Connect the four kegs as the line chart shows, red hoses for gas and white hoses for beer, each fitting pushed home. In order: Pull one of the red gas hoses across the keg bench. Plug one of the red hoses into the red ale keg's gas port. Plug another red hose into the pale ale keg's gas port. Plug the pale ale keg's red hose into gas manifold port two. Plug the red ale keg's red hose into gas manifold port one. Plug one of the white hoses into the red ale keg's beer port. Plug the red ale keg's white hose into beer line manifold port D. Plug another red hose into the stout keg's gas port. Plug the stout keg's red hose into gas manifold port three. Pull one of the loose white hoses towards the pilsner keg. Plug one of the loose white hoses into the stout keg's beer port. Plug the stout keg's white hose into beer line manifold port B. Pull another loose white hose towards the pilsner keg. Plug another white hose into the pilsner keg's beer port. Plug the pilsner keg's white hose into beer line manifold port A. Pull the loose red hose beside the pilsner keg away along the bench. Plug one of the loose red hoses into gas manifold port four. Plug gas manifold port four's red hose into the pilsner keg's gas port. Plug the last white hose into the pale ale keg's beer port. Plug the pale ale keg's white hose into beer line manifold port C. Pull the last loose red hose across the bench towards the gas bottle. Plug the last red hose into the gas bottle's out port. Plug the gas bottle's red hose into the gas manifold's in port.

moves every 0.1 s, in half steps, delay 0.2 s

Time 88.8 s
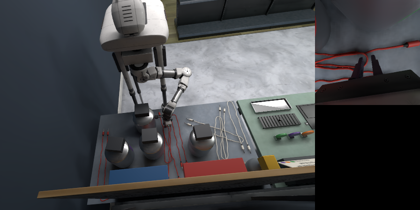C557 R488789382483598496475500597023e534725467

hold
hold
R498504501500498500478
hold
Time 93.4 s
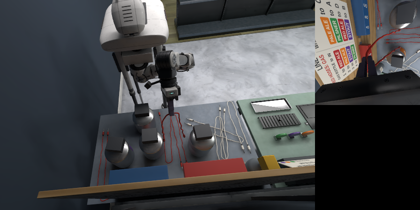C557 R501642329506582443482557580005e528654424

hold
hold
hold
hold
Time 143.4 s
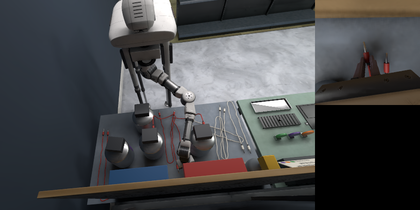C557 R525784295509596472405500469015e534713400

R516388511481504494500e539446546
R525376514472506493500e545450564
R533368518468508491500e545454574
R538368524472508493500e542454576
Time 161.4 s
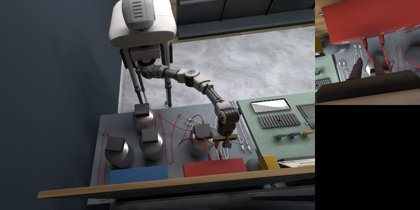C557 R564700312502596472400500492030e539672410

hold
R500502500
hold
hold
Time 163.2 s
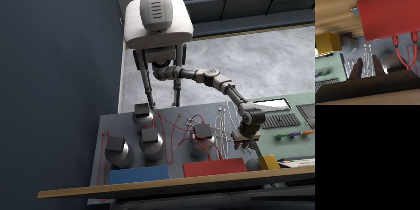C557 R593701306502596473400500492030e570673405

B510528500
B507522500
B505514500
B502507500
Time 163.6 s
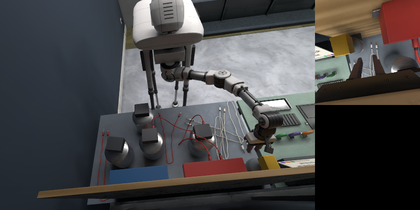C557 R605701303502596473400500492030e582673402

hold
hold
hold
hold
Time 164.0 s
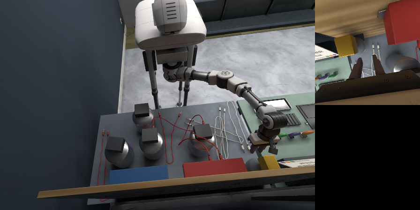C557 R607701303502596472400500492030e584673402

R498508521503500500500
R496516545504500499503
R495526576507500500500
R492534599508500501500e540512593
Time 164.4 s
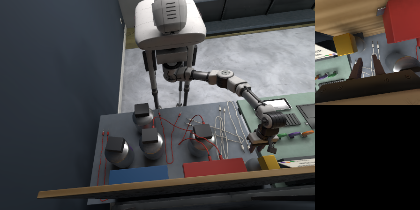C557 R606703307502597474400500492030e586674406

R489542618512500503500e537514610
R489544628512500503500e531514612
R487546630514500502500e524522612
R489548628514500502503e516522608
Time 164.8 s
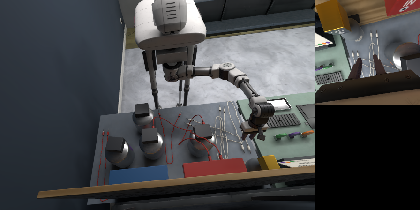C557 R605711329502598481400500492033e594677427

R489550628514500502500e509524608
R489554628514500502500e502524606
R489558626514500502500e495524604
R490560623512498503500e489524598
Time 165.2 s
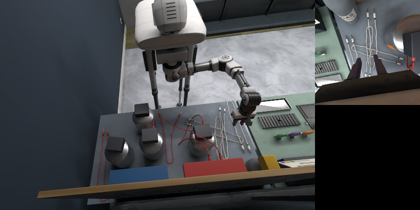C557 R603721355502599489400501492036e596682449

R491560612512498503500e486526591
R492556596511500502500e483522578
R493542570508500501500
R495528546507500502500
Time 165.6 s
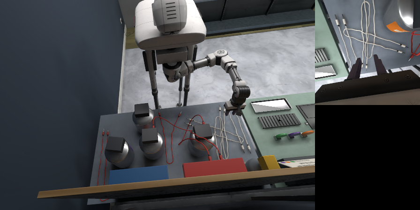C557 R601732377501600497400501491036e594687468

R500512523
R500506507
hold
R500500500
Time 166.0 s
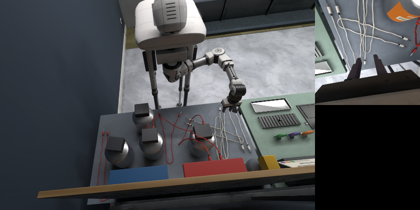C557 R600736384500600500400500491036e592688473

hold
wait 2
R512494483497500500500
R527488462492500499500
R546478435487502500500
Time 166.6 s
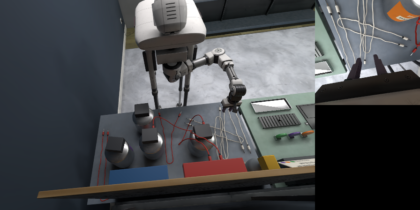C557 R601736383500600500400500491036e593688472

R562472416483502498500e516494441
R573466400480502497500
R578466394480500497500
R580474390480502497500e512504413
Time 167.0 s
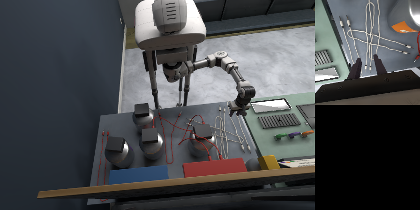C557 R612731367501599489400500493036e596688461

R578492391478502497500e510506413
R571532404480502497500
R558574421483500498500
R537610450
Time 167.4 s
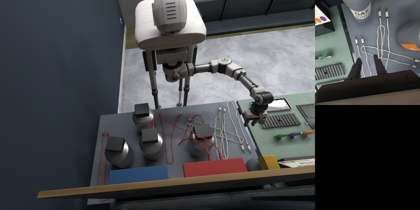C557 R628729345501597475400499494036e597690444

R518626477e497568492
R505634494498500497500e496566505
R502630496e495560504
R499622496e493558498
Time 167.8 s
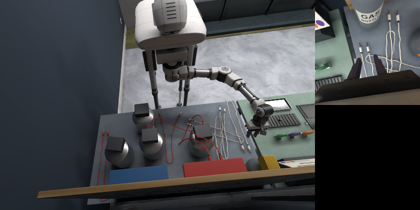C557 R633753339502596471400500494036e597703439

R500602493e491552492
R500576493e493538490
R501550494e496522491
R500522497
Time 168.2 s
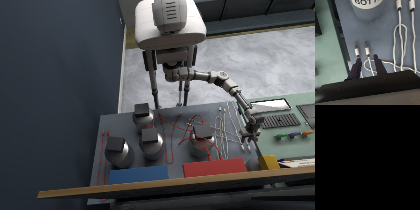C557 R633774337502596471400500494036e596714437

hold
R500500500
hold
hold
hold
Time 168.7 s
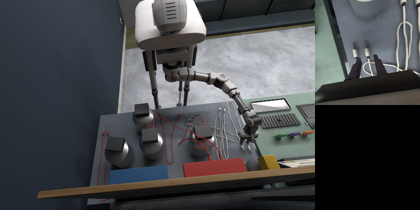C557 R633777337502596471400500494036e595715437

hold
R502520496
R501540492500500503500
R500552487
R500548487500502500500
R500540487
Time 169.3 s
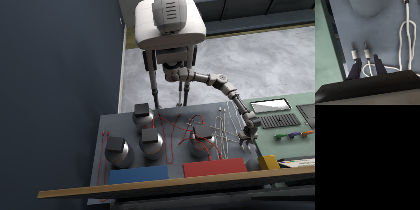C557 R633784335501596471400499494036e594719434

R501532492
R501518494
hold
hold
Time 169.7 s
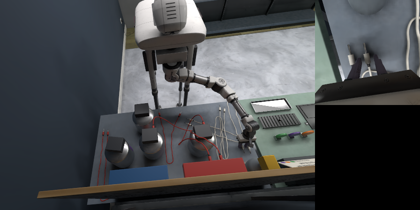C557 R633790333501596471400500495036e593722431

R500502500500500500464
hold
hold
hold
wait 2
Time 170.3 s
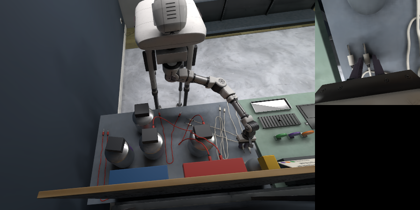C557 R633790333501596471400500495016e593722431

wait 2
R501480502
R501456504e508474511
R501430504e510462517
R499416506497500500500e513458518
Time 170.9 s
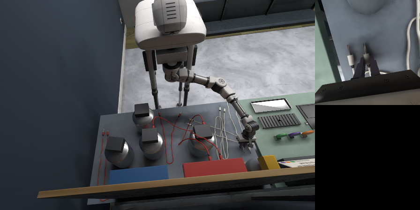C557 R633788334502596471400500495015e594720432

R501398504493500500500e510462527
R501384504488500501500e509458536
R501372502483500500500e509456538
R500364500479500498500e507458540
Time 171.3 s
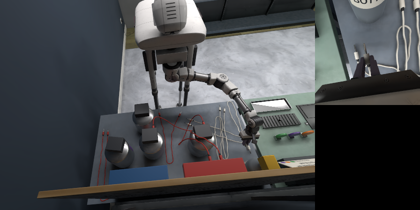C557 R633769335502595468400500494015e596712438

R500360500476500498500e506458538
R499358498474500499500e504460535
R493360500476500501500e501466532
R480362503477500500500e500464533
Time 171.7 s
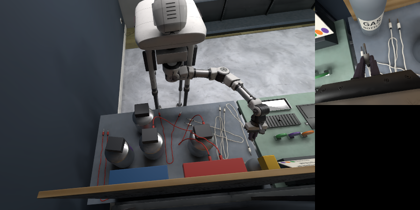C557 R633742335503589454400500494015e597703446

R451374504482500499500e497466540
R422394509484500499500e497472540
R393430510e496480538
R376460511496500501500e495484536
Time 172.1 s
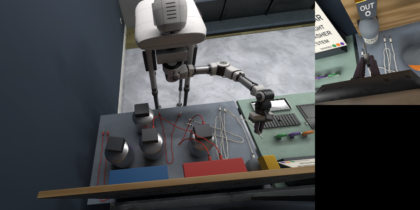C557 R626715336504581441400500494015e597696453

R364484512501500502500e494480529
R361496514e495482524
R360500513504500502500e497478510
R360500513506500501500e500476500
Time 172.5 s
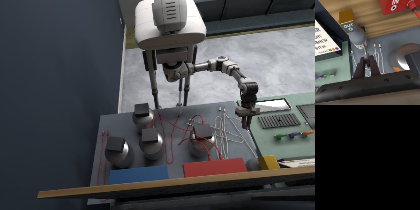C557 R601707339504579439400500493015e596692459

R360504513e500474487
R360502513504500502500e500468477
R361500514504500502500e499460466
R360500513507502502500e500452453
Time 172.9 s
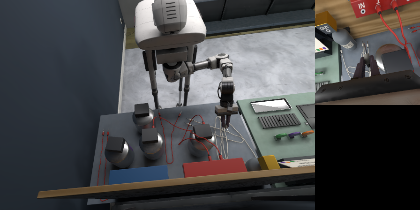C557 R573708342505581441400501493015e596686458

R360502513e496446441
R360500513504500502500e493444428
R361500514504500502500e486440415
R361500514506500501500e480434403
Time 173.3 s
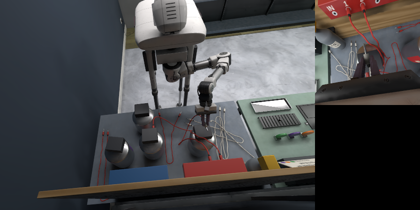C557 R545708345504583444400500493015e595676447

R360500513506500501500e470432390
R359502516504500502500e462460366
R360506517504500502500e455490344
R363510520507500502500e440510330
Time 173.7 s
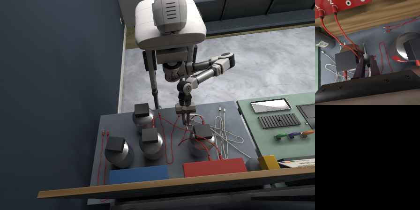C557 R517708348505585447400500492015e589663424

R367520530508500501500e420502340
R370532540510500503500e405502354
R381548554511500502500e397506370
R391562564514500502500
